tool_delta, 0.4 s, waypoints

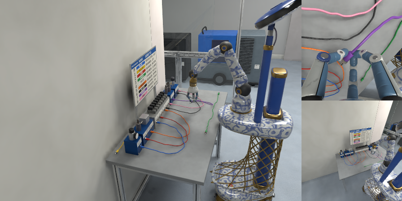R 298 979 1877, 0 100 -1, 84 0 -54, 7, tips 0 -17 147, 8 7 145, -2 7 142. Base. Camera 1928, -3 45 89, 100 7 0

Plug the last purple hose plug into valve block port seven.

R493462513501498535525t500532478i466479467m525480474 B500500500
